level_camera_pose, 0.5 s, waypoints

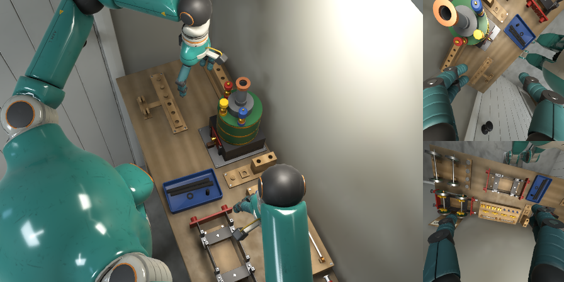R 124 873 273, 1 100 0, -61 1 80, 126, tips 0 -75 146, 12 74 147, -12 74 147. L -24 914 693, -1 100 0, -54 -1 -84, 90, tips 0 54 145, 12 -53 147, -12 -53 147. Base. Camera 1277, 2 87 48, 100 -2 0
R531718318501600500439501580126t500500500i500500500m500500500 L494728423499600500446499416090t500500500i500500500m500500500 B500500500

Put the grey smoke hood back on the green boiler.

done
